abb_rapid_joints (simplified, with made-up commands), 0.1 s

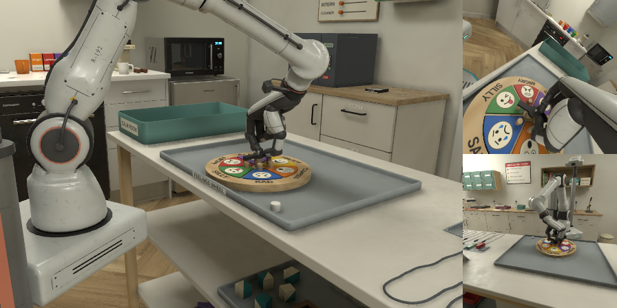R joints 45 21 98 9 90 -148, 487 -262 53, 0 -2 -100, 47 88 -1, 2, tips 25 49 154, 26 81 156, 9 64 89, -15 61 79, -31 59 72. Torso joints 376. Base. Camera -505 -677 366, 85 44 -28, 46 -89 1
MoveAbsJ [45.2,21.3,97.8,9.0,90.3,-147.8], v10, fine, tool0;
g_MoveTo 1.6;
Set_thumb [24.5,49.4,154.5];
Set_index [25.8,80.7,156.3];
Set_middle [9.1,63.9,89.4];
Set_ring [-14.7,60.7,79.2];
Set_little [-31.3,59.3,71.8];
Set_torso [375.8];
Set_base [0.0,0.0,0.0];

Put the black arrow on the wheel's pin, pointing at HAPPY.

MoveAbsJ [45.4,20.5,97.1,8.2,92.0,-147.8], v50, fine, tool0;
g_MoveTo 5.3;
Set_thumb [24.6,46.5,154.0];
Set_index [25.3,83.1,155.8];
Set_middle [9.2,63.6,89.8];
Set_ring [-14.3,60.4,79.5];
Set_little [-30.5,59.0,72.3];
